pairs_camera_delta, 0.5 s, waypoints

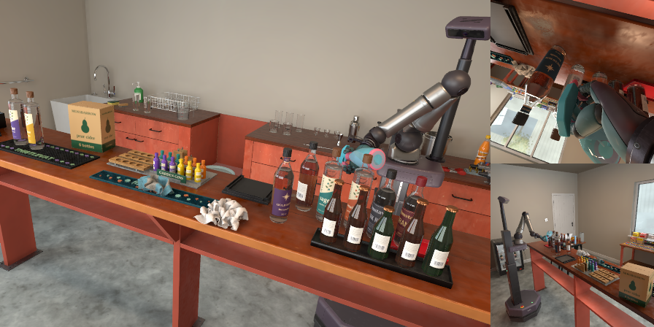R 402 -19 1395, -73 -2 -68, -14 98 12, 42, tips 14 19 124, 21 75 125, 4 77 125, -12 72 121, -28 75 109. Base. Camera 674, 9 -93 -35

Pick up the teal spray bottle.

position x=-22 y=+54 z=+27 rotation rx=+32.3 ry=-16.8 rz=+6.0 grip=-10 thumb thumb_x=+1 thumb_y=+5 thumb_z=-1 index index_x=-1 index_y=-5 index_z=+0 middle middle_x=+0 middle_y=-4 middle_z=+0 ring ring_x=+0 ring_y=-1 ring_z=+0 little little_x=+0 little_y=+0 little_z=+0 | base forward=+0 left=+0 turn_left=+0.0
